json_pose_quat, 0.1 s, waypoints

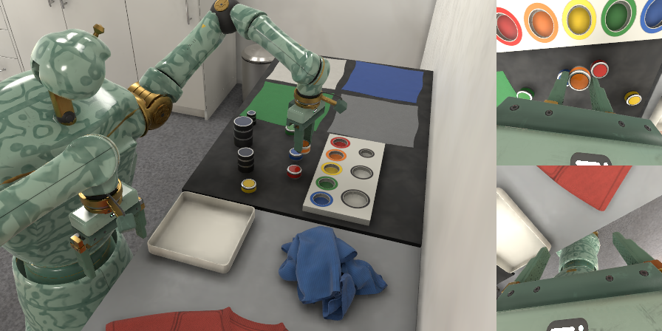R 451 -112 913, 0 0 -100, 0 -100 0, 110. L 506 459 859, -1 -1 -100, 0 -100 1, 37. Base. Camera 994 -426 1553, -48 63 -61, 80 60 0
{"right": {"position": [0.451, -0.112, 0.913], "rotation": [0.000, -1.000, 0.000, 0.000], "gripper": 0.110}, "left": {"position": [0.506, 0.459, 0.859], "rotation": [0.003, 1.000, 0.001, -0.007], "gripper": 0.037}, "base": [0.000, 0.000, 0.000]}

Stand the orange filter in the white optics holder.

{"right": {"position": [0.452, -0.112, 0.914]}, "left": {"position": [0.540, 0.504, 0.853], "rotation": [0.000, 1.000, 0.000, 0.000], "gripper": 0.035}}
